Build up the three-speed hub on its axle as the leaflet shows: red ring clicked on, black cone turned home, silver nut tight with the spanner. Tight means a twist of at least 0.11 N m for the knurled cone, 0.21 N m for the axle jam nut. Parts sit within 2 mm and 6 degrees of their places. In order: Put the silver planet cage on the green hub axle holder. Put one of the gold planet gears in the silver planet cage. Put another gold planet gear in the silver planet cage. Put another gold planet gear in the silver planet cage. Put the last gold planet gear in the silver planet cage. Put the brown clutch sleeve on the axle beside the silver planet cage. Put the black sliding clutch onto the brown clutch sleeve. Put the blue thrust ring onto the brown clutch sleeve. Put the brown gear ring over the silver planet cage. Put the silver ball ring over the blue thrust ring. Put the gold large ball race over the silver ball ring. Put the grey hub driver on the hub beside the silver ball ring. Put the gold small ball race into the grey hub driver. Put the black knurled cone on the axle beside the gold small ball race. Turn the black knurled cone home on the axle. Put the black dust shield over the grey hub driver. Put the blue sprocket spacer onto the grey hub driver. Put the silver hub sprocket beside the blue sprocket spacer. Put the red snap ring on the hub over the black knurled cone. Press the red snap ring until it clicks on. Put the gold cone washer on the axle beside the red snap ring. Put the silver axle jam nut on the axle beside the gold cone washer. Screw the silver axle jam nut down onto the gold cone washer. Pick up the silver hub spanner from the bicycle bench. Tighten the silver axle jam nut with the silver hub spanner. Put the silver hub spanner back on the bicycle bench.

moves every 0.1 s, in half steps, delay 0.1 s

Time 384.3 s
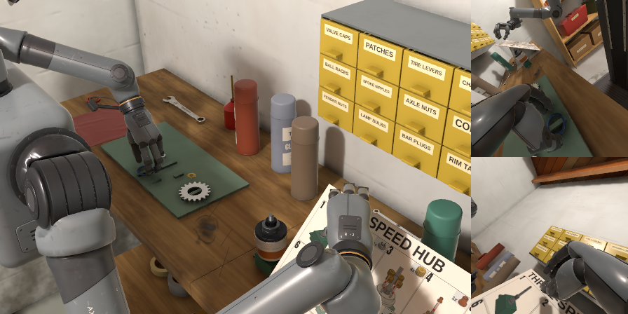C533 R541662450516556581509417556013t517532624i525561624m506561624r486561621e452685386 L434710567499600500440499580050t517486623i527420624m506420624r487460567e345621573

L499516499
hold
hold
hold
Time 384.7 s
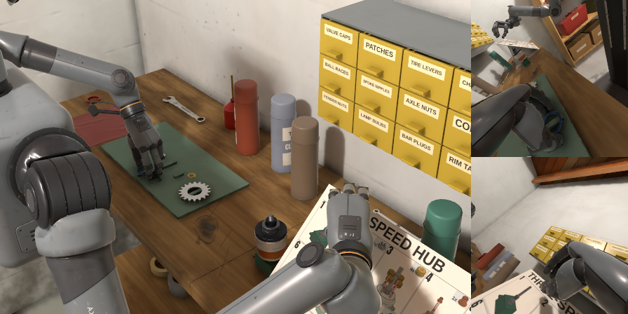C533 R541661450516556581509417555013t517532624i525561624m506561624r486561621e452685386 L433713567499600500440499580050t517486623i527420624m506420624r487460567e346623573

hold
Lt500497500i500502500m500502500
Lt500495500i500505500m500504500
hold
Lt500496500m500504500
Lt500496500i500505500m500504500
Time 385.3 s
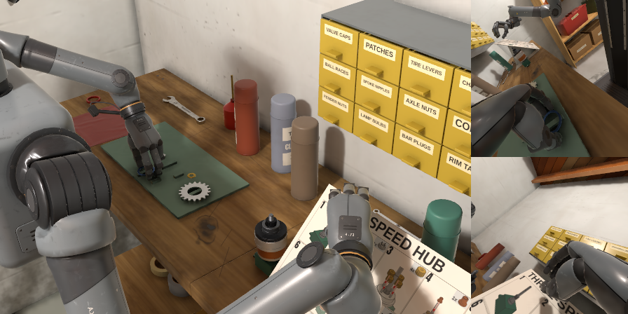C533 R541662450516556581509417555013t517532624i525561624m506561624r486561621e452685386 L434713567499600500440500580044t517483623i526422624m506423624r487460567e346623573

Lt500501500m500499500
Lm500499500
hold
Li500505500
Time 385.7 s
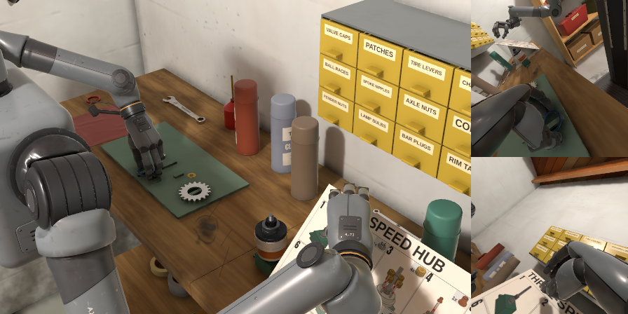C533 R541661450516556581509417555013t517532624i525561624m506561624r486561621e452685386 L434713567499600500440500580044t517483624i526422625m506423624r487460567e346623573

hold
Lt500499500i500501500
Lt500495500i500503500m500502500r500500499
Lt500491499i500504499m500504499r500500497
hold
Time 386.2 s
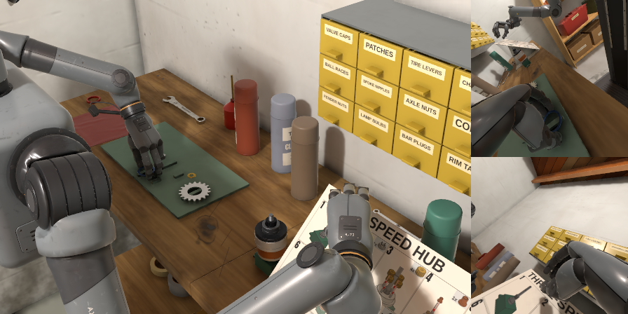C533 R541661450516556581509417555013t517532624i525561624m506561624r486561621e452685386 L434713567499600500440500580042t517481624i526422625m506423624r487459567e346623573

Li500506499m500504499r500500497
Lr500500497
Lr500500497
L497500503r500500497
L497494503r500500497
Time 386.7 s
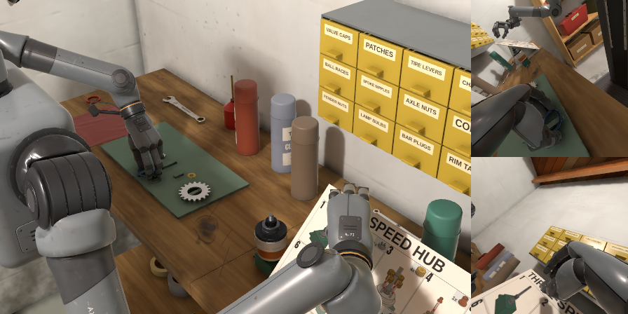C533 R541661450516556581509417555013t517532624i525561624m506561624r486561621e452685386 L434713567499600500440500580040t517480623i526422624m506424624r487459562e346623573

L499484501
L501470499r500499497
L501460499
L504450496
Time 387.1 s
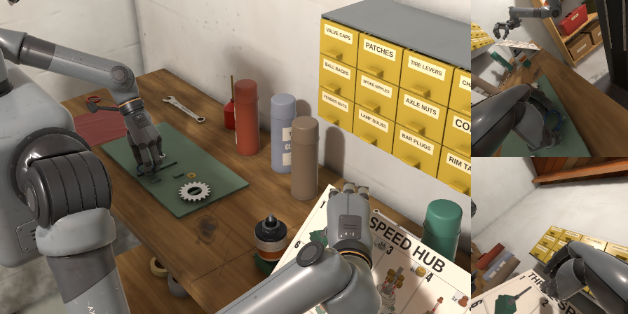C533 R541661450516556581509417556013t517532624i525561624m506561624r486561621e452685386 L433709567499600500440499580040t517480623i526423624m506424624r487459559e345621573

L510444490t501493499r500499499
L523448474500496500500
L539456457500492500500
L555466439499488499500
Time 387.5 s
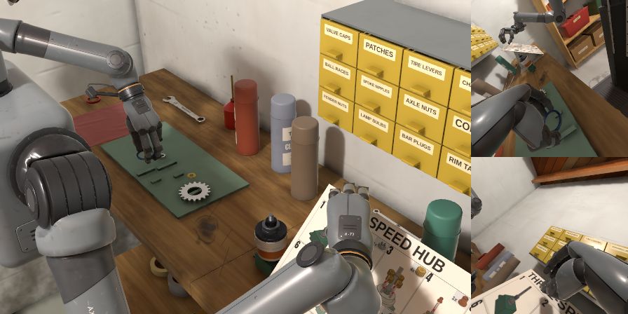C533 R541661450516556581509417556013t517532624i525561624m506561624r486561621e452685386 L436698564499600501439499579040t517480623i526423624m506424624r487458557e344616572

L566474425499484499500
L569478422500484500500
L570478421499484499500e545532517
L570478421499484499500
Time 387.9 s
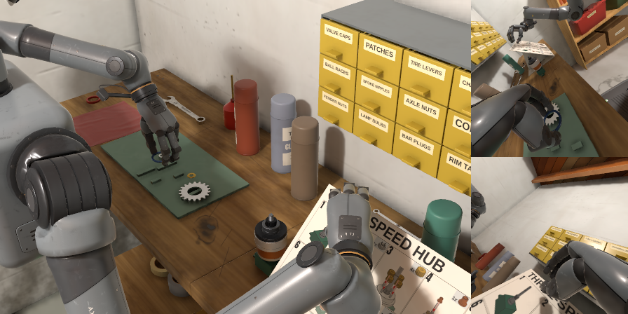C533 R541661450516556581509417556013t517532624i525561624m506561624r486561621e452685386 L449692549499600501431499573040t517480623i526423624m506424624r486458557e350621575

L570478421500484497500
L570478421500484497500
L570478421499484499500
L571478423499484499500
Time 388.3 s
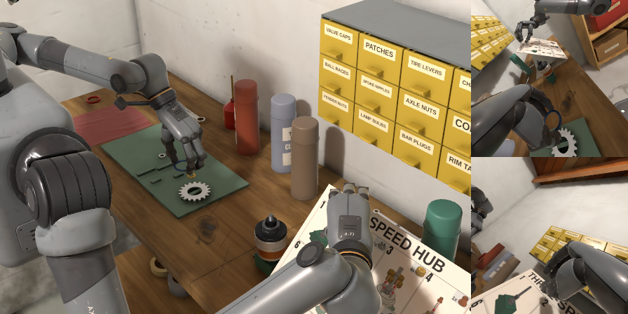C533 R541661450516556581509417556013t517532624i525561624m506561624r486561621e452685386 L464687531499600500423499564040t517480623i526423624m506424624r486458557e364630578

L571478423501484499500
L570478421501484499500
L570478421499484499500
L569478422499484499500
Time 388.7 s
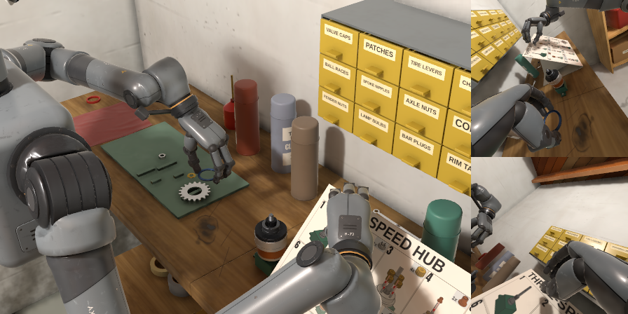C533 R541661450516556581509417556013t517532624i525561624m506561624r486561621e452685386 L480682514499600500416499554040t517480623i526423624m506424624r486458557e385640576

L569480422499484499500
L568482423501484499500
L568486426501484499500
L565490429499486499500
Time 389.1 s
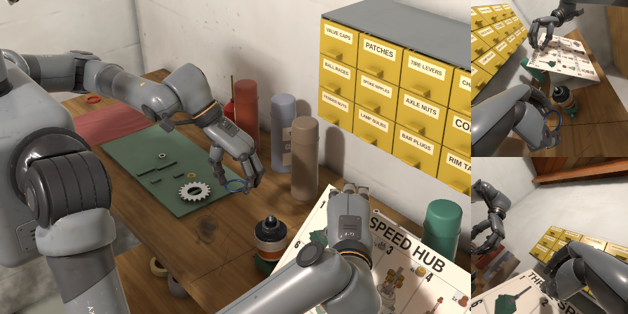C533 R541661450516556581509417556013t517532624i525561624m506561624r486561621e452685386 L495677496499600500410499543040t517480623i526423624m506424624r486458557e407644567

L561496433499486499500e575496447
L549504445500488497500
L537512460501492499500
L521526479500496500500
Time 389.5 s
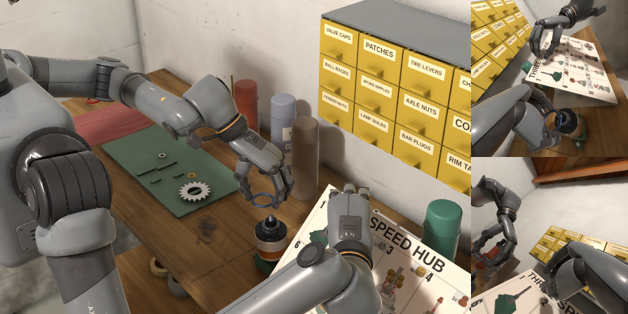C533 R541662450516556581509417556013t517532624i525561624m506561624r486561621e452684386 L507676481500600500406500534040t517480623i526423624m506424624r486458557e423644555

L508540491
L503540500
L499532501
L499518501
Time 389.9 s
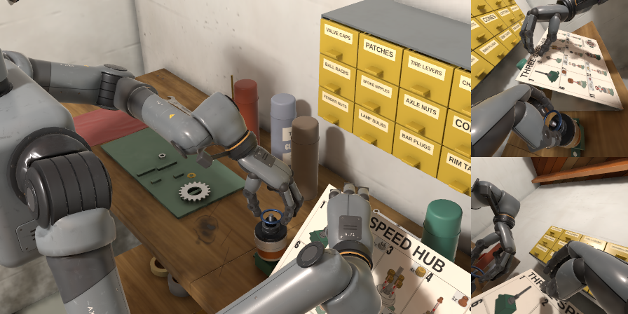C533 R541662450516556581509417556013t517532624i525561624m506561624r486561621e452685386 L510683478499600500405500532040t517480623i526423624m506424624r486458557e425647551

hold
L500500500
hold
hold
L499506501
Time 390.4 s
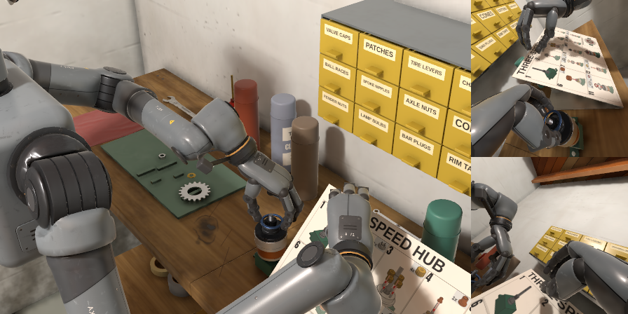C533 R541662450516556581509417556013t517532624i525561624m506561624r486561621e452685386 L510686478500600500405500532040t517480623i526423624m506424624r486458557e424648551

L499510501
L500508503
L500504503
L499502501
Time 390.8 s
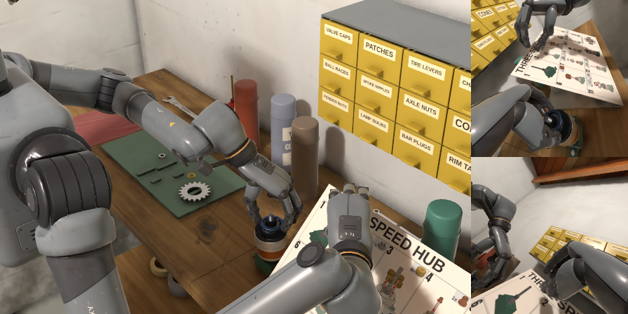C533 R541661450516556581509417555013t517532624i525561624m506561624r486561621e452685386 L510687479500600500405500532040t517480623i526423624m506424624r486458557e424649551

L497502500
hold
L499502499
hold
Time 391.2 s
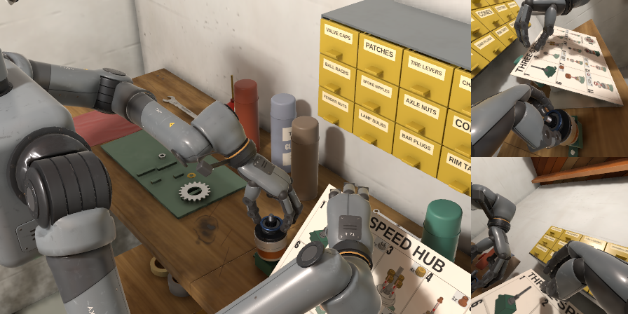C533 R541661450516556581509417556013t517532624i525561624m506561624r486561621e452685386 L510688479500600500405500532040t517480623i526423624m506424624r486458557e424649552

L500502497
L501502499
hold
L501502501
hold
L500504500
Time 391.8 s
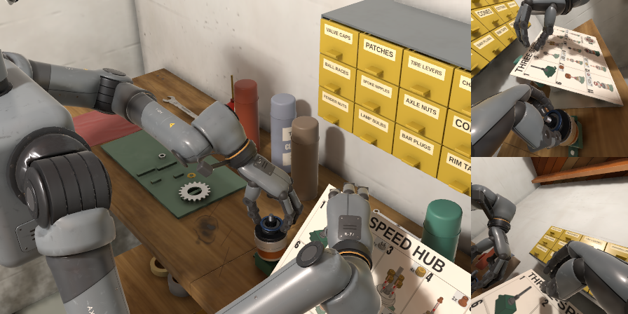C533 R541661450516556581509417556013t517532624i525561624m506561624r486561621e452685386 L510688479500600500405500532040t517480623i526424624m506424624r486458557e424649551

hold
L500504500t502493499
hold
hold
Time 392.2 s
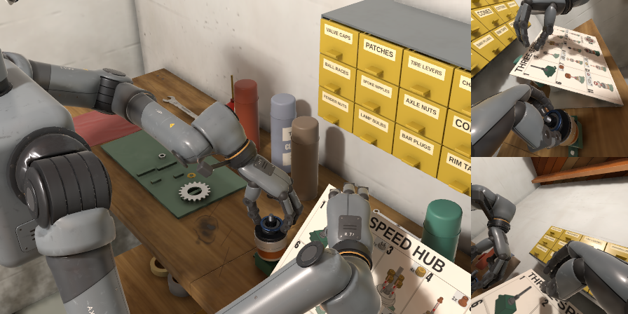C533 R541661450516556581509417556013t517532624i525561624m506561624r486561621e452685386 L510688479500600500405500532040t517480623i526424624m506424624r486458557e424649551

hold
L500496500
L499488499
L500488500t499495500i500504500m500503500
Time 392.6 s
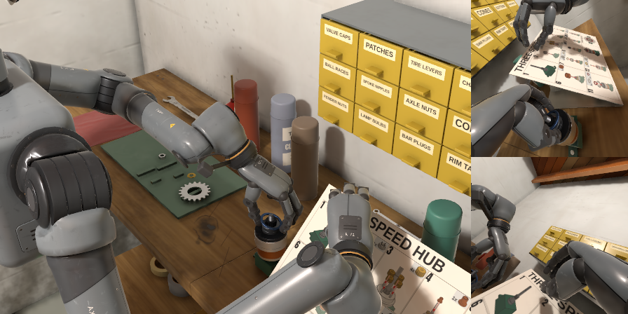C533 R541662450516556581509417556013t517532624i525561624m506561624r486561621e452685386 L510688479499600500405500532036t518477623i526425624m506426624r486458557e424649551

L500494500t499495499m500503500
Lt499497500
Lt500497500i500503500m500503500r500500501
Lt500497500
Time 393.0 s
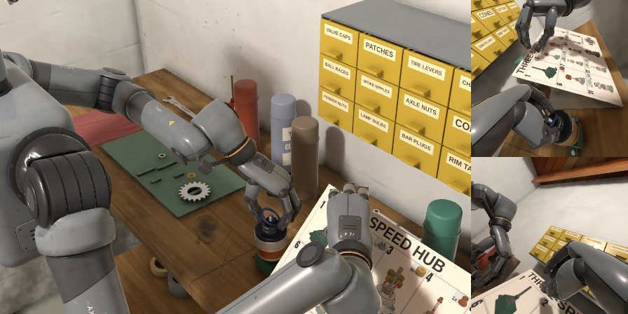C533 R541661450516556581509417556013t517532624i525561624m506561624r486561621e452685386 L510686479500600500405500532028t517473623i526429624m506429624r486458557e424648551

Lt500496500i500503500m500503500
Lt500495499i500503500m500503500r500500499
Li500504499m500504499
hold
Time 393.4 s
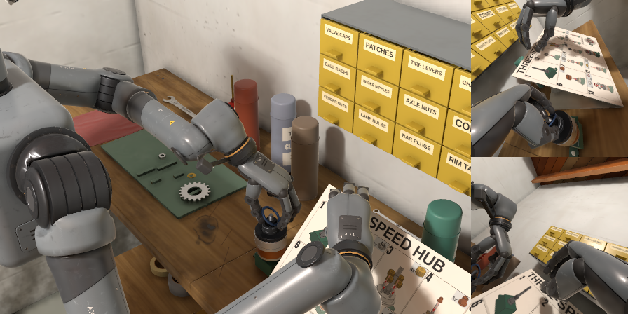C533 R541661450516556581509417556013t517532624i525561624m506561624r486561621e452685386 L510686478500600500405500532023t517471623i526431624m506431624r487458557e424648551

L500502500504500499500t500497499i500503499
L499504499507500496500i500503500m500502500
Lt500497500
L501504501501500499500
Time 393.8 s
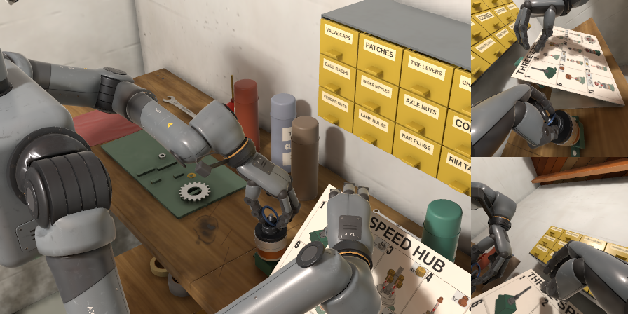C533 R541661450516556581509417555013t517532624i525561624m506561624r486561621e452685386 L510686478502600503405501532021t517470622i525432624m506433624r486458557e424648551

L501504501t501497500i500504499m500502500r500499500
L499506501t501496499
Lm500502500
hold
L499506499
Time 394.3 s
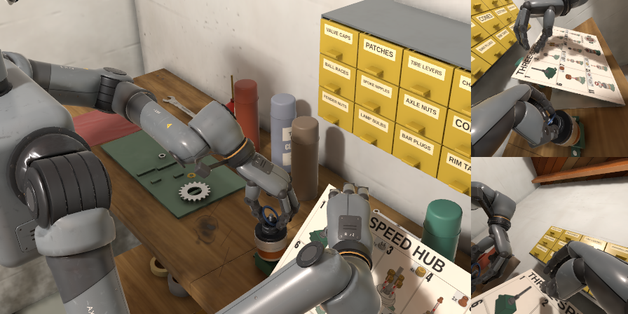C533 R541661450516556581509417555013t517532624i525561624m506561624r486561621e452685386 L510686478502600503405501532020t517469622i525432624m506433624r486457557e424648551

hold
L501506499
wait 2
L501506501
hold
L500506503
L499508501
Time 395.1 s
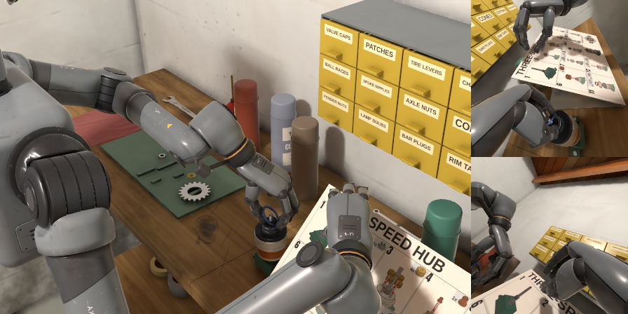C533 R540661450516556581509417556013t517532624i525561624m506561624r486561621e452685386 L510686478502600503405501532020t517470622i525433624m506434624r486457557e425648551

L500510500
hold
hold
hold
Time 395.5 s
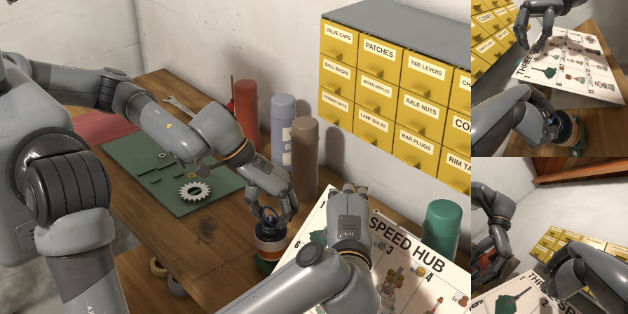C533 R540661450516556581509417556013t517532624i525561624m506561624r486561621e452684386 L510686478502600503405501532020t517470622i525433624m506434624r486457557e425648551

L500502500
L500496500
L500496500
hold
Lt501495499
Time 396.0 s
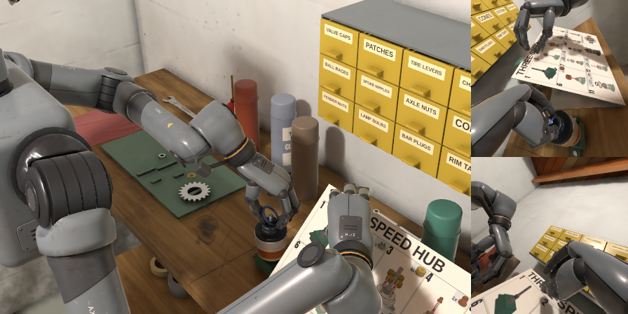C533 R541662450516556581509417556013t517532624i525561624m506561624r486561621e452685386 L510686478502600503405501532020t517470622i525433624m506434624r486457557e425648551

hold
Li500503500
hold
hold
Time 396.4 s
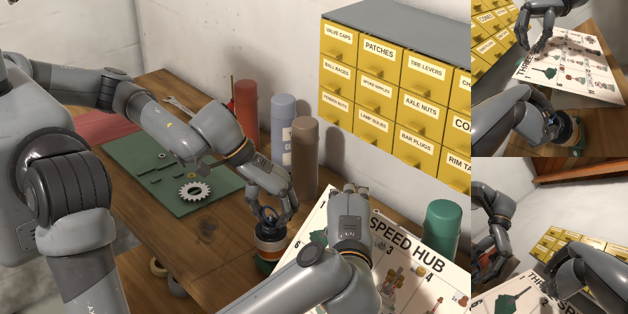C533 R541661450516556581509417556013t517532624i525561624m506561624r486561621e452685386 L510686478502600503405501532019t517470622i525433624m506435624r486457557e425648551

L500502500t501495499m500502499
L499504499
L500504500
Lt500494499i500503499m500501500
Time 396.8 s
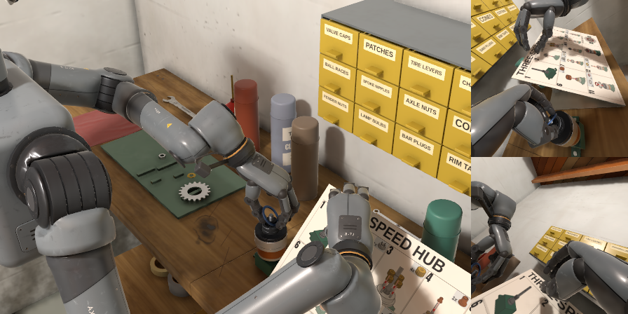C533 R541661450516556581509417556013t517532624i525561624m506561624r486561621e452684386 L510686478502600503405501532019t517469623i525433625m506435623r486457557e425648551

L499502501
hold
L497504500
hold
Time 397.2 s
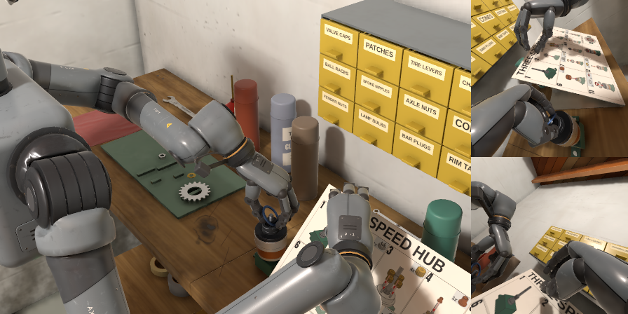C533 R541661450516556581509417555013t517532624i525561624m506561624r486561621e452685386 L510686478502600503405501532018t517469623i525433624m506435624r486457557e424648551

L499504499
L500504497501500501500
hold
L501504499
hold
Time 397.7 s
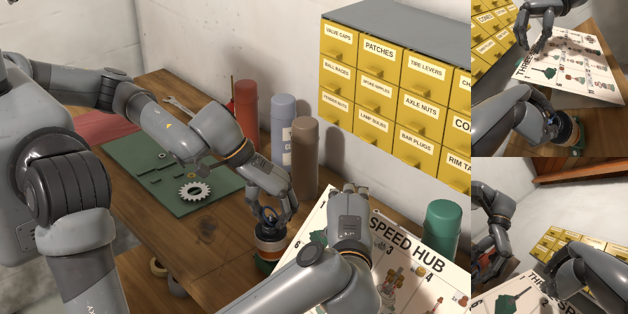C533 R541661450516556581509417556013t517532624i525561624m506561624r486561621e452685386 L510686478502600503405501532019t517469623i525433624m506435624r486457557e425648551

L503504500
L501504501
L500504503
L499506501
L500508500
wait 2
